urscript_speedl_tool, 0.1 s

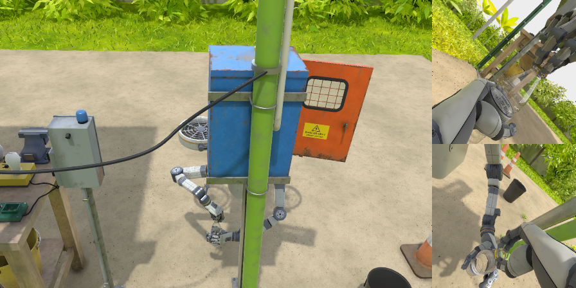R 53 1613 1506, 2 100 -4, 96 -4 -29, 17, tips 15 29 124, 24 61 125, 6 62 125, -10 43 56, -22 42 51. L 19 1729 1517, -85 -1 52, 52 14 84, 59, tips 15 -11 124, 21 -85 125, 4 -85 125, -12 -84 121, -27 -94 107. Camera 2029, 2 57 82, 100 -3 0

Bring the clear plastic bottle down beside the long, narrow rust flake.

speedl(in_tool([0.000, 0.000, 0.000, 0.00, 0.00, 0.00]), a=5) # right
rq_move(249) # right
set_thumb([0.000, 0.000, 0.000]) # right
set_index([0.000, 0.000, 0.000]) # right
set_middle([0.000, 0.000, 0.000]) # right
set_ring([0.000, 0.000, 0.000]) # right
set_little([0.000, 0.000, 0.000]) # right
speedl(in_tool([0.000, 0.000, 0.000, 0.00, 0.00, 0.00]), a=5) # left
rq_move(117) # left
set_thumb([0.000, 0.010, 0.000]) # left
set_index([0.000, 0.016, 0.000]) # left
set_middle([0.000, 0.016, 0.000]) # left
set_ring([0.000, 0.016, 0.000]) # left
set_little([0.003, 0.016, 0.004]) # left
